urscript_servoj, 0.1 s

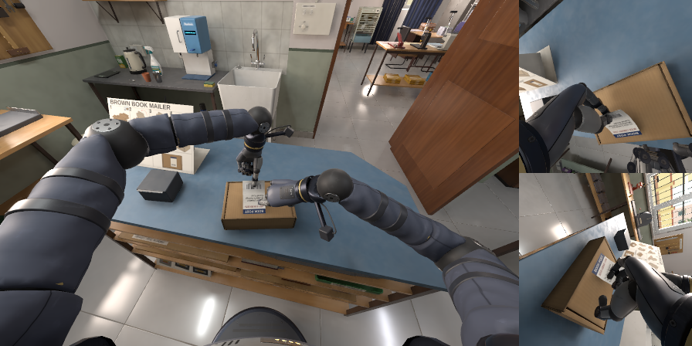R joints 44 42 -53 127 56 -66 -31, 451 -57 121, 47 1 -88, -2 100 0, 22, tips 17 21 106, 17 73 108, 6 43 74, -10 40 66, -22 39 59. L joints 93 11 -99 75 90 -92 78, 525 19 135, -58 0 -81, -77 -30 56, 0, tips 15 -41 124, 17 -49 125, 7 -45 63, -10 -43 56, -22 -41 51. Torso joints 726. Base. Head 0 46. Camera 131 -1 589, 70 0 -72, 0 -100 0
servoj([0.7596, 0.7248, -0.9240, 2.2228, 0.9701, -1.1517, -0.5358]) # right
rq_move(196) # right
set_thumb([0.017, 0.021, 0.106]) # right
set_index([0.017, 0.073, 0.108]) # right
set_middle([0.006, 0.043, 0.074]) # right
set_ring([-0.010, 0.040, 0.066]) # right
set_little([-0.022, 0.039, 0.059]) # right
servoj([1.6241, 0.1899, -1.7247, 1.3032, 1.5787, -1.6093, 1.3575]) # left
rq_move(255) # left
set_thumb([0.015, -0.041, 0.124]) # left
set_index([0.017, -0.049, 0.125]) # left
set_middle([0.007, -0.045, 0.063]) # left
set_ring([-0.010, -0.043, 0.056]) # left
set_little([-0.022, -0.041, 0.051]) # left
set_torso([0.726])
set_base([0.000, 0.000, 0.0000])
set_head([-0.0008, 0.8001])

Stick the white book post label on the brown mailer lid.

servoj([0.7620, 0.6675, -0.9522, 2.1969, 0.9201, -1.1616, -0.5161]) # right
set_index([0.016, 0.073, 0.108]) # right
set_middle([0.006, 0.043, 0.075]) # right
set_ring([-0.010, 0.041, 0.066]) # right
set_little([-0.021, 0.039, 0.060]) # right
servoj([1.6018, 0.1714, -1.7500, 1.2511, 1.5656, -1.5741, 1.3278]) # left
set_thumb([0.023, -0.076, 0.104]) # left
set_index([0.025, -0.015, 0.103]) # left
set_ring([-0.011, -0.042, 0.057]) # left
set_little([-0.021, -0.041, 0.051]) # left
set_base([0.000, 0.000, 0.0001])
